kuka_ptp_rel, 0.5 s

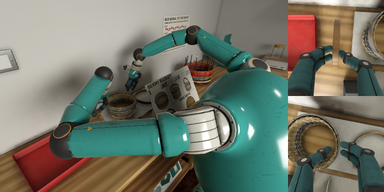R joints 134 35 -124 68 127 -48 120, 657 -41 143, 27 13 -95, 28 -96 -5, 20, tips 0 -19 145, 12 18 146, -12 18 147. L joints 79 66 -43 109 -115 93 -33, 567 248 148, 38 6 -92, 5 -100 -4, 11, tips 0 14 145, 12 -15 146, -12 -15 146. Torso joints 421. Base. Camera -58 541 609, 62 -61 -50, -71 -71 0

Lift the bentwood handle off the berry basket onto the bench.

R: PTP_REL {A1 0.00, A2 -1.19, A3 -0.77, A4 -1.60, A5 0.16, A6 -0.89, A7 3.37}
R: GRIP(20.2)
L: PTP_REL {A1 -1.13, A2 -0.23, A3 -0.56, A4 0.15, A5 -1.16, A6 -1.22, A7 0.28}
L: GRIP(0.0)
L: SET_thumb({thumb_x 0.0, thumb_y 7.7, thumb_z 2.9})
L: SET_index({index_x 0.0, index_y -6.4, index_z 1.9})
L: SET_middle({middle_x 0.0, middle_y -6.5, middle_z 2.0})
